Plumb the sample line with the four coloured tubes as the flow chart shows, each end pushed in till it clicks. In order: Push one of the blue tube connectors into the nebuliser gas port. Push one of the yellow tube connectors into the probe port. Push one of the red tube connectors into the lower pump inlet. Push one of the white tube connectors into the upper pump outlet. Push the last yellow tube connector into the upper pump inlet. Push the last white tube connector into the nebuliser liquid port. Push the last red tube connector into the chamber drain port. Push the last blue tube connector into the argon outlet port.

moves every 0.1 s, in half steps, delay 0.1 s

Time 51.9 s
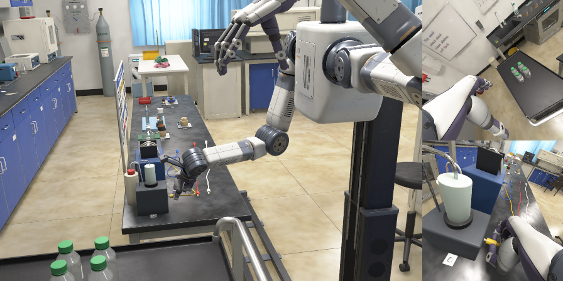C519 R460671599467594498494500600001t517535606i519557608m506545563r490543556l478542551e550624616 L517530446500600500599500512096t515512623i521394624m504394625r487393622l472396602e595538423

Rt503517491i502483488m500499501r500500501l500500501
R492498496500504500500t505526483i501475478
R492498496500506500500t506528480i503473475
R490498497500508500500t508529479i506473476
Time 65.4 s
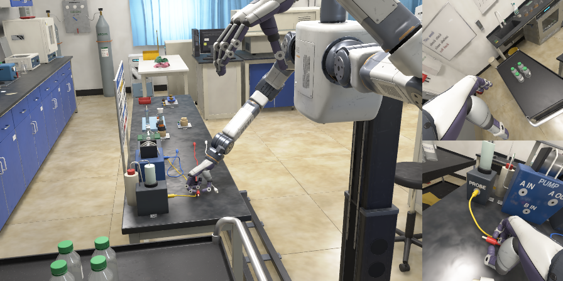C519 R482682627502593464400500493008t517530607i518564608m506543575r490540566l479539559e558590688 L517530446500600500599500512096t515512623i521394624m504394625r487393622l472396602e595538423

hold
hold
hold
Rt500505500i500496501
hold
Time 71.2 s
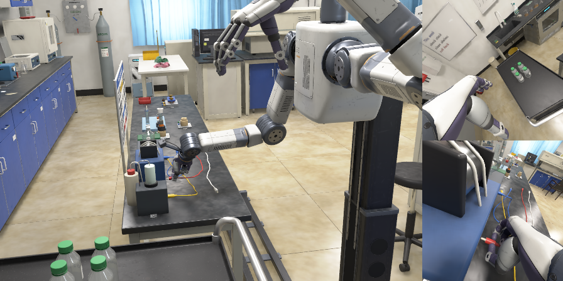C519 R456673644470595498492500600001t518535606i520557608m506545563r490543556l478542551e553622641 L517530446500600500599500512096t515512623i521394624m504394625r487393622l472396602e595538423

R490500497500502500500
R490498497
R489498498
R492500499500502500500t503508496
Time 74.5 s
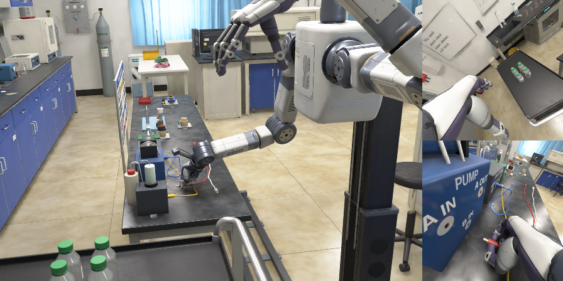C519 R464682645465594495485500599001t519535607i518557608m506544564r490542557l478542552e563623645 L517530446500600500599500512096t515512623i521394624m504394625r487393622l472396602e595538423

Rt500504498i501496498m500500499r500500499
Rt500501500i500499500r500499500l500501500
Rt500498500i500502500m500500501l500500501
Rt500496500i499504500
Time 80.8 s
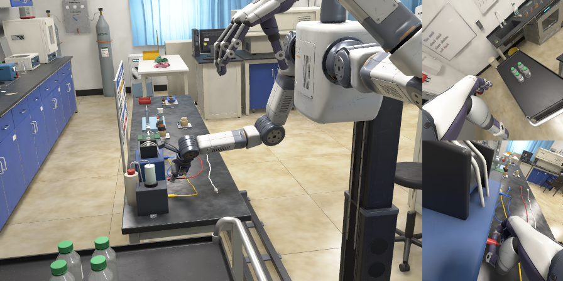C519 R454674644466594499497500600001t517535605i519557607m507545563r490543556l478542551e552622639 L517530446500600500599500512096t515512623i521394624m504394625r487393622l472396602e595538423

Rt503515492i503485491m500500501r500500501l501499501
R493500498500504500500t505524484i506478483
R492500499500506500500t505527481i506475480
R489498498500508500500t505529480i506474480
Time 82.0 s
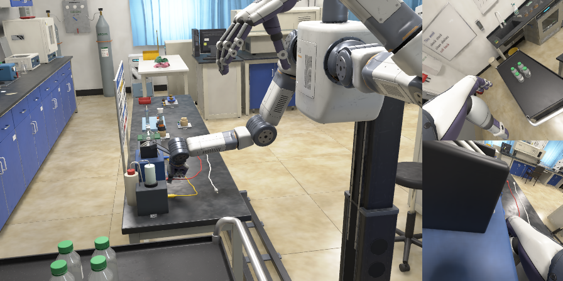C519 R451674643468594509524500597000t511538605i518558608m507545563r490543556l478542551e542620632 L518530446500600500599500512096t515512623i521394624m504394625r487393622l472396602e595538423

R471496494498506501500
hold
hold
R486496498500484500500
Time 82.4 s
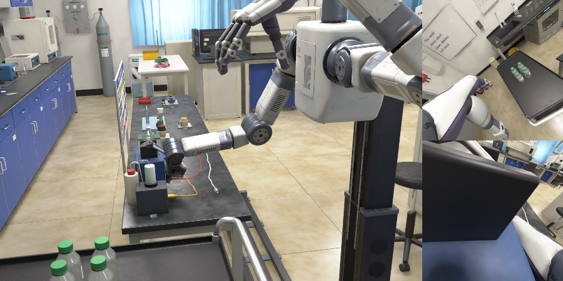C519 R450674643468594510530500596000t509539604i519558607m507545563r490543556l478542551e538618631 L518530446500600500599500512096t515512623i521394624m504394625r487393622l472396602e595538423

R494496499500470500500
R503496500501462502500
R508496501501466502500
R506496501500476500500
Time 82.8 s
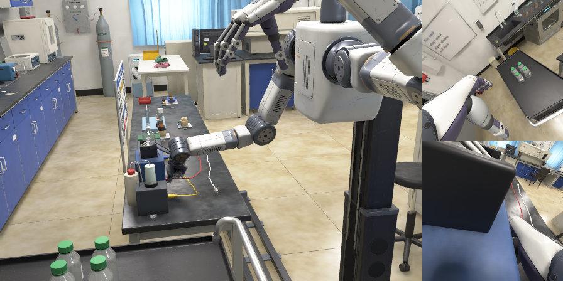C519 R451674643466594504510500599000t512538605i519557607m507545563r490543556l478542551e545620637 L517530446500600500599500512096t515512623i521394624m504394625r487393622l472396602e595538423

hold
hold
hold
R502498499
hold
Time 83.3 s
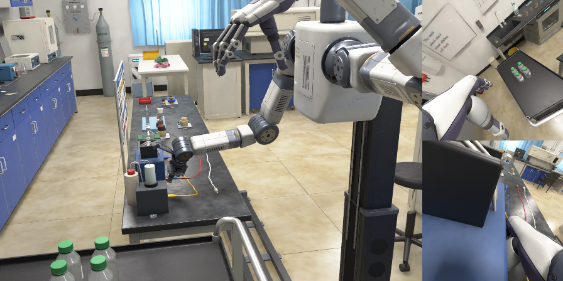C519 R451674643466594502505500600000t513538605i519557607m507545563r490543556l478542551e546620639 L517530446500600500599500512096t515512623i521394624m504394625r487393622l472396602e595538423

hold
Rt507526479
Rt505517489i504482489
R503498500t501503499i501496499
Rt500498500i500501500
Rt501497500i500504500
R503500500t501493499i499507499m500500502r500499501l500499501
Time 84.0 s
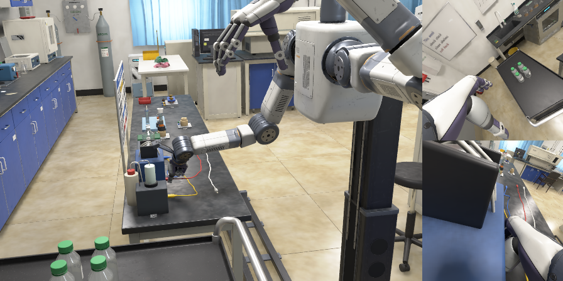C519 R451674643466594502505500600001t513535606i519559608m507545563r490543556l478542551e546620639 L517530446500600500599500512096t515512623i521394624m504394625r487393622l472396602e595538423

Rt503491501i499509499m500499506r500499502l500500503
Rt503494501i499505500r500498506l500499504
Rt503498501m500500506r500499504l501498506
Ri500499500m500500506r500497504
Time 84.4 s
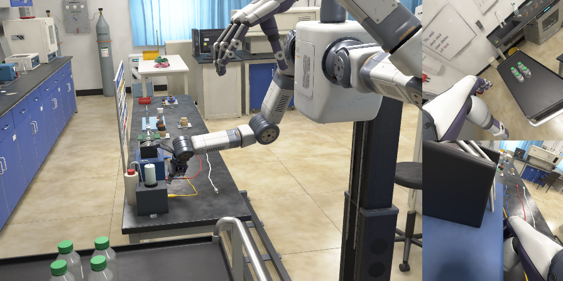C519 R451674643466594502505500600013t516527606i517567608m507544568r490541560l478541554e546620639 L517530446500600500599500512096t515512623i521394624m504394625r487393622l472396602e595538423

Rt501501500r500498503l500500502
Rr500499503l500500502
hold
R506494501
R517484502r500501501
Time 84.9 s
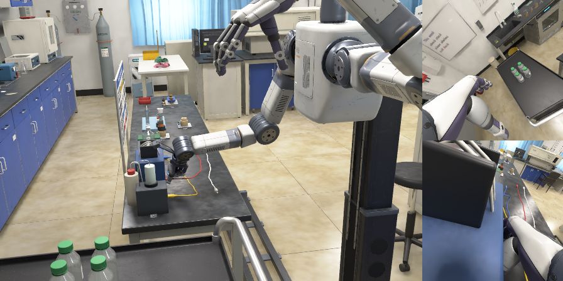C519 R451674643466594502505500600012t517528606i518566608m507544574r490539564l478540559e546620639 L517530446500600500599500512096t515512623i521394624m504394625r487393622l472396602e595538423

R531470505r500501501l501499501
R544460505500494500500r500501501 L500500500
R551458505500482500500
R551466502498462501500
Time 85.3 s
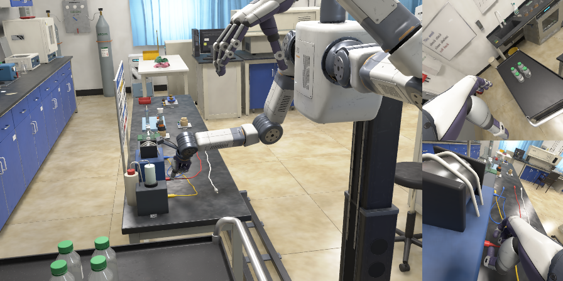C519 R456669644466594502504500600011t517528606i518566608m507544574r490540566l479539560e551621642 L517530446500600500599500512096t515512623i521394624m504394625r487393622l472396602e595538423

R548474501498446501500e576482586
R547482500500438500500e576468596
R548486497500436500500e570458597
R547492493500436500500e566450595
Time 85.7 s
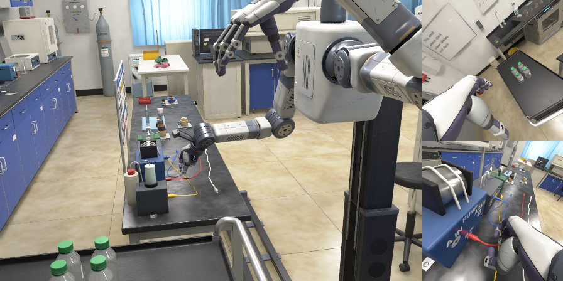C519 R467663644468594490470500595011t517528606i518566608m507544574r490540566l479539560e568616660 L517530446500600500599500512096t515512623i521394624m504394625r487393622l472396602e595538423

R548494491498434501500e558440594
R547496490498434501500e548428594
R548496491498436501500e537420590
R546500491498436501500
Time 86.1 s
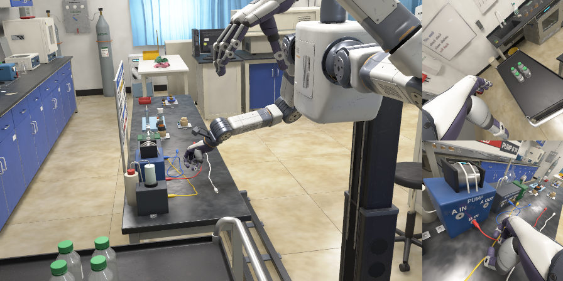C519 R475662642474594478437500577011t517528606i518566608m507544574r490540566l479539560e576608674 L517530446500600500599500512096t515512623i521394624m504394625r487393622l472396602e595538423

R546504491500436500500
R544510492500436500500
R543516491500434500500
R541524492497434500500
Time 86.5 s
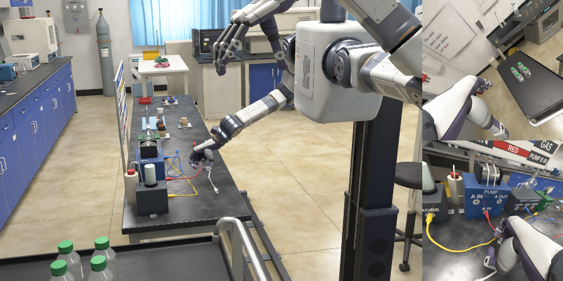C519 R484663640484594469411500545011t517528606i518566608m507544574r490540566l479539560e579592688 L517530446500600500599500512096t515512623i521394624m504394625r487393622l472396602e595538423

R537528490497436500500
R533532491497436500500
R530534493498440501500
R528534497500450500500
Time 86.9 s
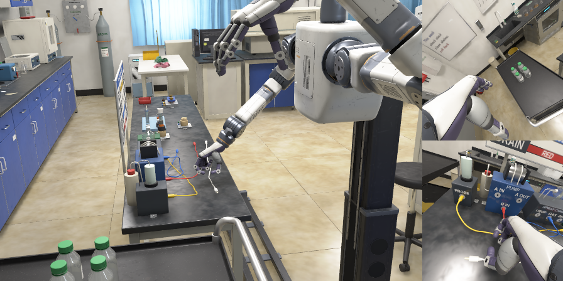C519 R493669637501594465400500499011t517528606i518566608m507544574r490540566l479539560e569576697 L517530446500600500599500512096t515512623i521394624m504394625r487393622l472396602e595538423

R524530495500466500500
R513520498500482500500
R506512498
hold
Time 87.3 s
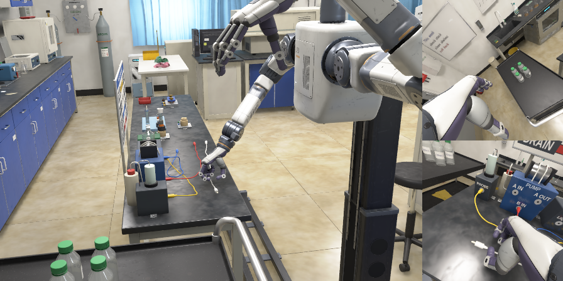C519 R497674637507594466402500479011t517528606i518566608m507544574r490540566l479539560e563573698 L516530446500600500599500512096t515512623i521394624m504394625r487393622l472396602e595538423

hold
R500502500
hold
hold
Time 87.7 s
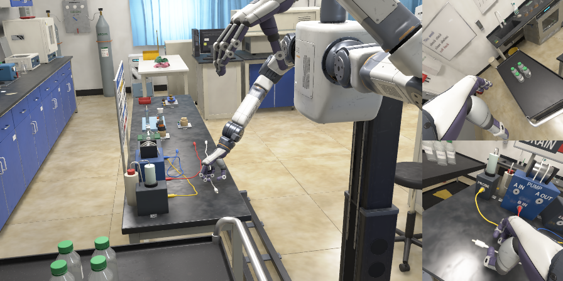C519 R497674637508594466402500479011t517528606i518566608m507544574r490540566l479539560e563574698 L517530446500600500599500512096t515512623i521394624m504394625r487393622l472396602e595538423

hold
R505510484
R509520471
R511532467
R509536478
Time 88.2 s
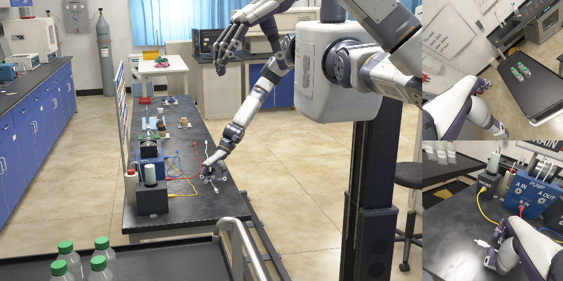C519 R498676634508594465402500479011t517528606i518566608m507544574r490540566l479539560e564577696 L517530446500600500599500512096t515512623i521394624m504394625r487393622l472396602e595538423

R506534488
R501526494
R499514498
hold
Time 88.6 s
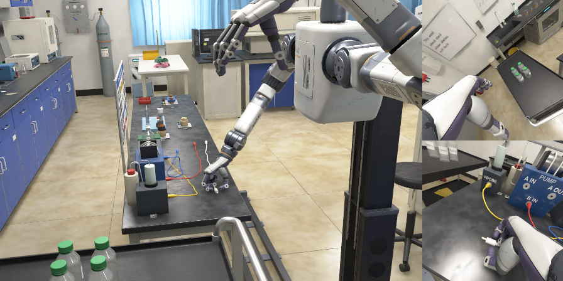C519 R499682631508594466402500479011t517528606i518566608m507544574r490540566l479539560e565583694 L517530446500600500599500512096t515512623i521394624m504394625r487393622l472396602e595538423

hold
Rt500505500i500495500
hold
Ri501495500
Ri501495500
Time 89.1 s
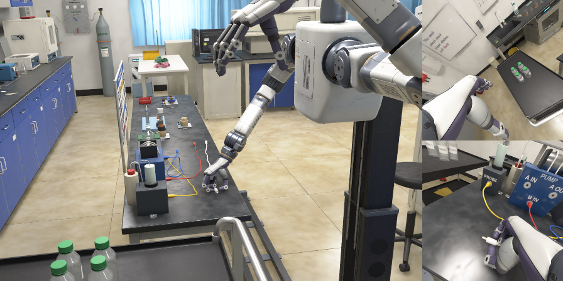C519 R499683631508594466402500479005t518532606i518562608m507544574r490540566l479539560e565583693 L517530446500600500599500512096t515512623i521394624m504394625r487393622l472396602e595538423

Ri501495500
Rt500502500i500495500
Rt500500499i500499499l500500499
Rt500504497i500496497m500500498r500500498l500500498
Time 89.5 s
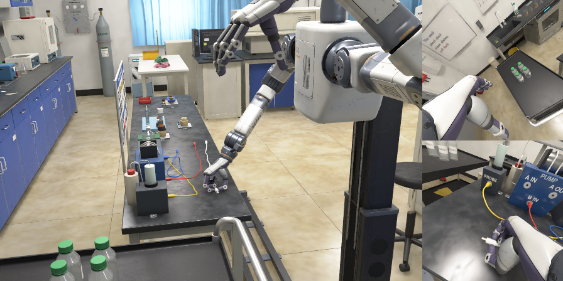C519 R499683631508594466402500479002t518533606i519558608m507544574r490540566l479539560e565583693 L517530446500600500599500512096t515512623i521394624m504394625r487393622l472396602e595538423

Rt501508496i502493495m500500497r500500497l500500497
Rt501505497i501495497m500500497r500500497l501500497
Rt500501499i500498499m500500497r500500497
Rm500500497r500500497l501501497
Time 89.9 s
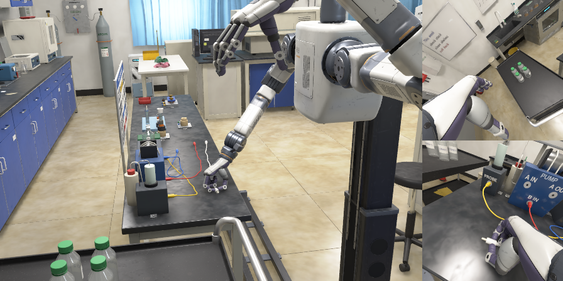C519 R499683631508594466402500479001t518534605i519557607m507544571r490540563l479539557e565583693 L517530446500600500599500512096t515512623i521394624m504394625r487393622l472396602e595538423

R498496501t500501500m500500497r500500497
R495482504t500503500i501495499m500500497r500500497l500500498
R492466506500504500500t500503499m500500497r500501497l500500498
R490452507500524500500e536490508
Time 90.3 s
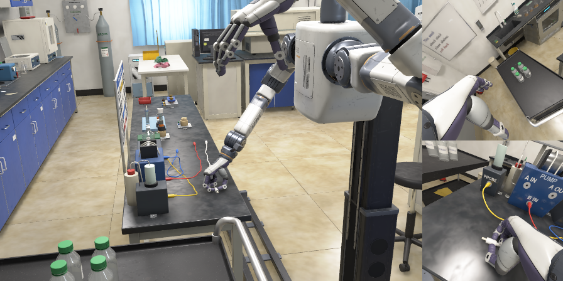C519 R499682631508594466402500479001t518534606i518558607m507544567r491540559l479540554e565582694 L517530446500600500599500512096t515512623i521394624m504394625r487393622l472396602e595538423

R487446510500546500500t500504498m500500497l500501498e570512497
R482444516500562500500m500501498r499501499
R475446523500566500500t501506497i501494497r499501499l500501499
R467454529500568500500t501507497i501493496m500501499r499501499
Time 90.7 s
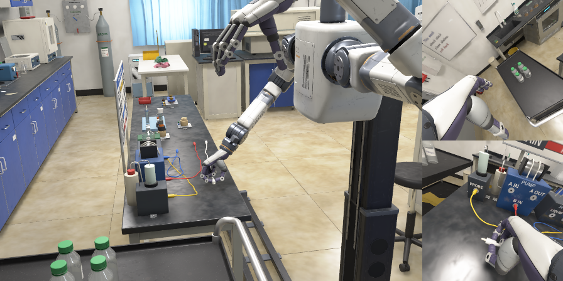C519 R495671634498594465400500508001t517534606i519557608m507544563r490541557l479541552e578585693 L517530446500600500599500512096t515512623i521394624m504394625r487393622l472396602e595538423

R461462534501566502500t501508497i501492496r500501499l500501499
R456474535501566502500t501509496i501492496r500502499
R452482536500566500500t501510495i502491495e515574439
R451486534500566500500i502490495e498576434
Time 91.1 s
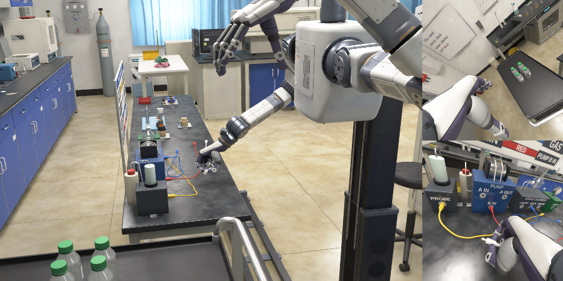C519 R487664640482594469413500549001t518534606i519556608m507545563r490543556l478542551e586597683 L517530446500600500599500512096t515512623i521394624m504394625r487393622l472396602e595538423

R449488535500566500500e481574432
R449490535500566500500t501509495i501491495e471574424
R449490535500568500500t501510495e457568422
R449490535502566499500t501509496i502492496
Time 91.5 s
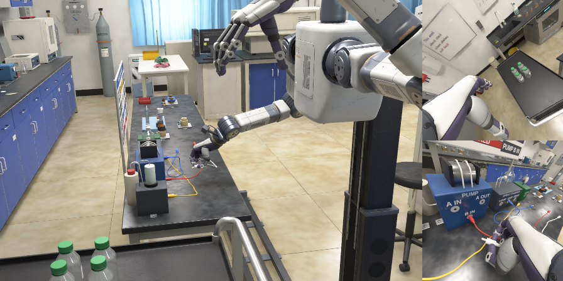C519 R479662647472593477437500578001t518534606i519556608m507545563r490543556l478542551e583607674 L517530446500600500599500512096t515512623i521394624m504394625r487393622l472396602e595538423

R451490534502564499500t501509495i502491495
R452490533502554499500t501510495
R457492529500542500500
R466494521501524502500t501507496i501493496
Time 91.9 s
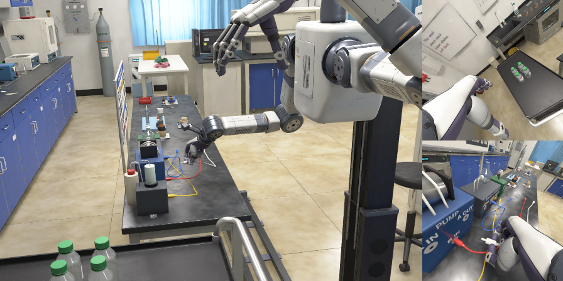C519 R469660654466594490474500597001t518535606i519556608m507545563r490543556l478542551e572617660 L517530446500600500599500512096t515512623i521394624m504394625r487393622l472396602e595538423

R477498510t501504498i500496498
R488500501502502499500
R493498500
R496500498500500500500
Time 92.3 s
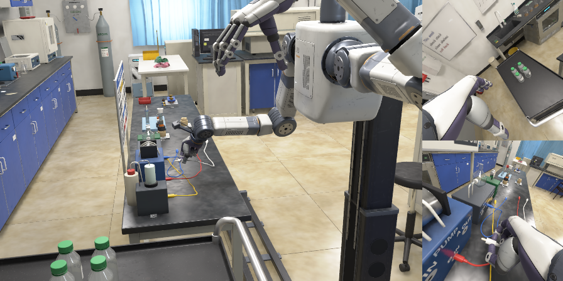C519 R464659657465594495485500599001t518534606i518557608m507545563r490543556l478542551e565619656 L517530446500600500599500512096t515512623i521394624m504394625r487393622l472396602e595538423

R497500500
R497500500
hold
hold
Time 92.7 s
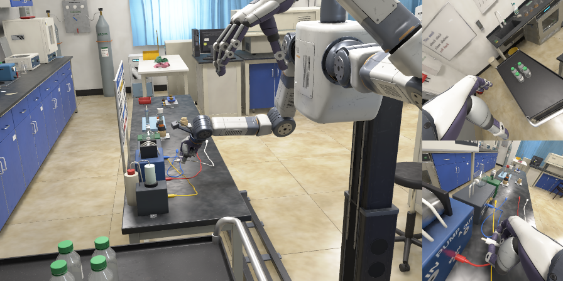C519 R463659656465594495485500599001t518534606i518557608m507545563r490543556l478542551e565619655 L517530446500600500599500512096t515512623i521394624m504394625r487393622l472396602e595538423

hold
R483500498500504500500
R466500495500508497500
R455500493500508497500e446500481
R458502494500506497500
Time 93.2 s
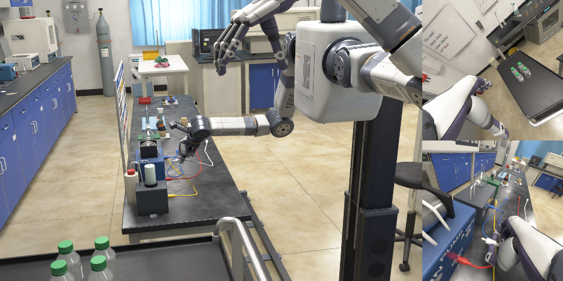C519 R461659656465594495487500599001t518534606i518557608m507545563r490543556l478542551e562619654 L517530446500600500599500512096t515512623i521394624m504394625r487393622l472396602e595538423

R472502496
R486500498
hold
hold
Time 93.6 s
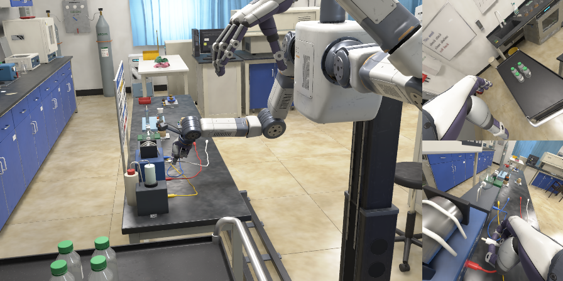C519 R455660656466594497489500599001t518534606i518557608m507545563r490543556l478542551e555619652 L516530446500600500599500512096t515512623i521394624m504394625r487393622l472396602e595538423

R500500500
hold
hold
hold
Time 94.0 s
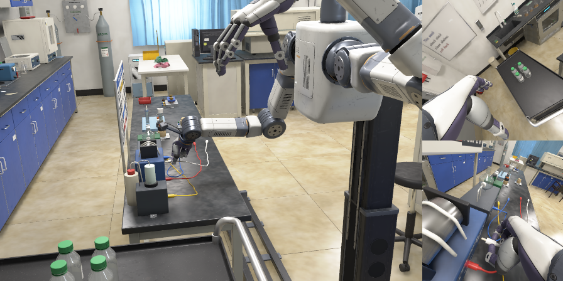C519 R455660656466594497489500599001t518534606i518557608m507545563r490543556l478542551e555619652 L517530446500600500599500512096t515512623i521394624m504394625r487393622l472396602e595538423

hold
R496500501
R492500499499502498500
R488500497
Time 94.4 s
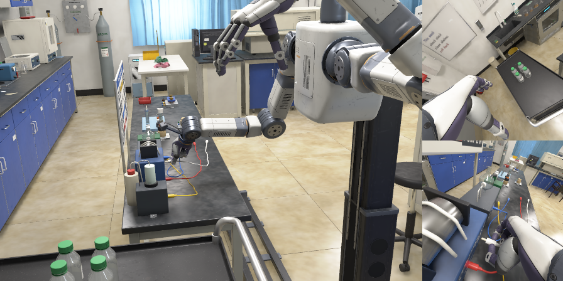C519 R454660656466594497489500599001t518534606i518557608m507545563r490543556l478542551e555619651 L517530446500600500599500512096t515512623i521394624m504394625r487393622l472396602e595538423

R488500497
R489500498
R492498499500502500500
R492498499i501495497
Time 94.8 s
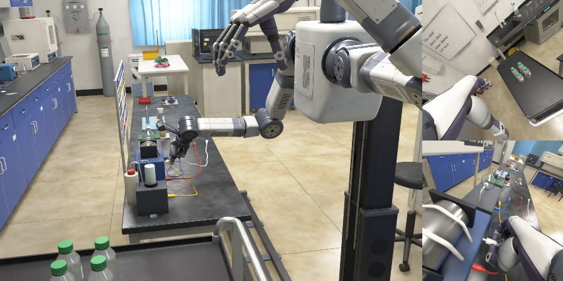C519 R452660655467594496490500600001t517534606i518557608m507545563r490543556l478542551e552619650 L517530446500600500599500512096t515512623i521394624m504394625r487393622l472396602e595538423

R489500498501502502500t501506497i501494496
Rt502507497i502493496
Rt502508497i502492496
Rt503509496i502491495
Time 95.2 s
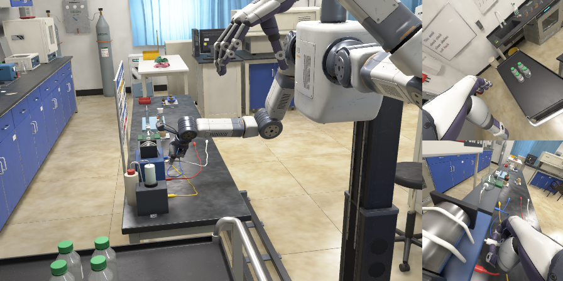C519 R452660655466594497492500600001t517535606i519557607m507545563r490543556l478542551e551619650 L517530446500600500599500512096t515512623i521394624m504394625r487393622l472396602e595538423

Rt502510495i501490495
hold
R495498496500502500500t504517490i503484490m500500501r500499501l500500501
R495498496500504500500t505526482i505476481
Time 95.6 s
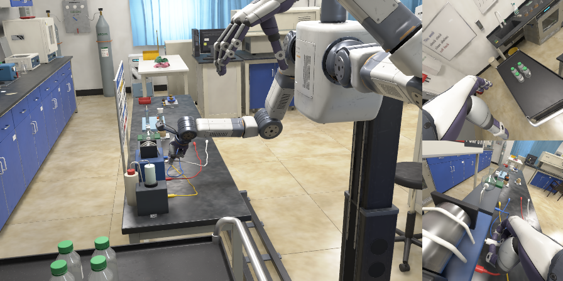C519 R451659655466594497492500600001t517535606i519556607m507545563r490543556l478542551e551619649 L517530446500600500599500512096t515512623i521394624m504394625r487393622l472396602e595538423

R493500498500506500500t506528479i507475479
R490500500500508500500t506529478i507474478r500501499
R487498500500510500500m500500499l500500499
R482498499500512500500i507473478
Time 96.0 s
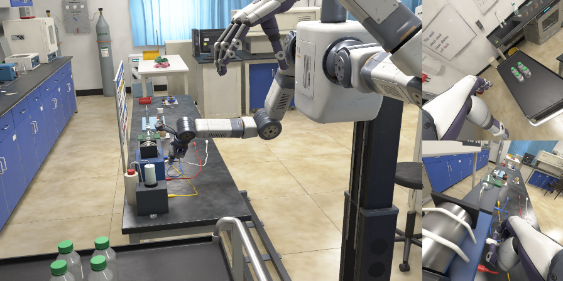C519 R451659655466594499496500600000t517536606i519557608m507545563r490543556l478542551e550619647 L517530446500600500599500512096t515512623i521394624m504394625r487393622l472396602e595538423

R477498500500516500500t506528479
R472498499498522501500
R466498498498530501500
R461498494500536500500
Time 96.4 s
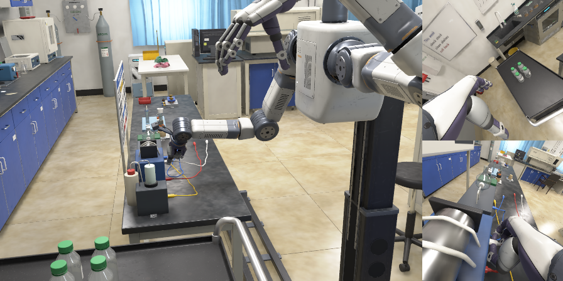C519 R449660655467594503509500600000t514536606i518557608m507545563r490543556l478542551e544619643 L518530446500600500599500512096t515512623i521394624m504394625r487393622l472396602e595538423

R465496493500532500500
Rt510527479i507473477
R474496495500506503500
hold
